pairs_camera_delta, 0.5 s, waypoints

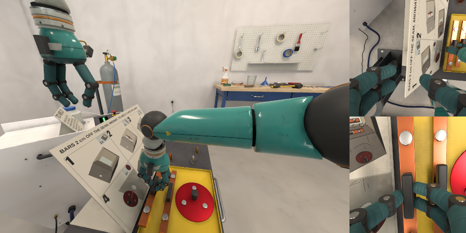R -70 228 399, -9 88 46, 98 15 -9, 8, tips 0 -12 144, 12 13 146, -12 13 146. L -249 -42 299, -6 91 41, 99 11 -11, 31, tips 0 24 145, 12 -23 147, -12 -23 147. Base. Head 0 20. Camera 1064, 0 -94 -34

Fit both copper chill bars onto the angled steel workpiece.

R: position x=+47 y=-71 z=-31 rotation rx=+5.7 ry=-1.7 rz=-1.5 grip=-8 thumb thumb_x=+0 thumb_y=+22 thumb_z=-12 index index_x=+0 index_y=-18 index_z=-8 middle middle_x=+0 middle_y=-19 middle_z=-9 | L: position x=+20 y=+11 z=+5 rotation rx=-2.1 ry=-0.2 rz=+0.5 grip=+1 thumb thumb_x=+0 thumb_y=+0 thumb_z=+0 index index_x=+0 index_y=-1 index_z=+0 middle middle_x=+0 middle_y=-1 middle_z=+0 | base forward=+0 left=+0 turn_left=+0.0
